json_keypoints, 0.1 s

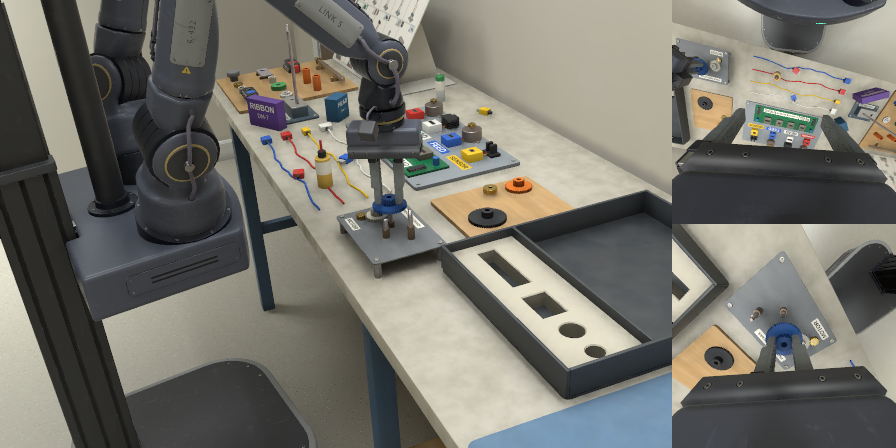R 347 -339 86, 0 0 -100, -77 64 0, 22. L 375 -48 347, 0 0 -100, 0 100 0, 110. Camera -180 -1271 616, 37 80 -47, 88 -46 -10
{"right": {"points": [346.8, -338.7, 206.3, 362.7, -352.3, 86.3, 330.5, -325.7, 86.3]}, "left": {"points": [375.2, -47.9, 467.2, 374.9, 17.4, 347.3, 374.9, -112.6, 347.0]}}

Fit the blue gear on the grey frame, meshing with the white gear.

{"right": {"points": [346.0, -338.4, 205.3, 353.6, -345.2, 85.3, 338.0, -332.3, 85.3]}, "left": {"points": [374.9, -47.8, 467.2, 374.8, 17.4, 347.3, 374.8, -112.6, 347.1]}}
